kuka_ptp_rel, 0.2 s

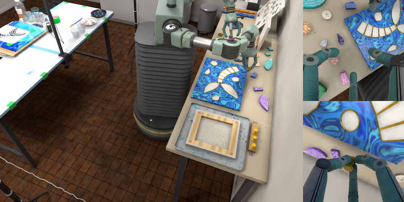R joints 97 32 -99 96 -139 115 142, 562 -211 91, 18 -28 -94, 46 87 -17, 10, tips 0 -15 146, 10 5 145, -12 6 146. L joints 106 33 -92 119 -108 76 -35, 458 19 190, 22 -41 -88, -24 -90 36, 70, tips 0 43 147, 37 -22 147, -37 -22 147. Torso joints 300. Base. Camera 76 -1488 1074, -8 68 -73, 99 12 0

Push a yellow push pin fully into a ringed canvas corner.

R: PTP_REL {A1 0.00, A2 -0.13, A3 -0.02, A4 -0.12, A5 0.00, A6 0.03, A7 -0.01}
R: GRIP(0.0)
L: PTP_REL {A1 -0.04, A2 0.12, A3 0.00, A4 -0.01, A5 0.05, A6 -0.04, A7 -0.13}
L: GRIP(70.4)
SET_base({forward -15.0, left -58.9, turn_left -0.14})
